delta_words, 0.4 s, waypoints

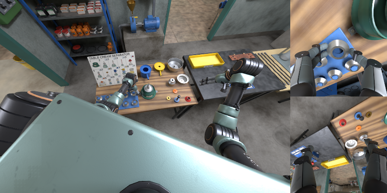R 447 537 355, 7 96 26, -96 0 28, 126, tips 0 -75 146, 12 74 147, -12 74 147. L -110 817 453, -1 100 1, 85 2 -52, 53, tips 0 35 145, 12 -34 147, -12 -35 146. Base. Camera 871, 0 89 45, 100 0 0

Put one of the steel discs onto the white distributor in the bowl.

R right 0m500500500 L right 37 up 77 away 6 tipaway 0 close 15t500490498i500509499m500508499 B500500500
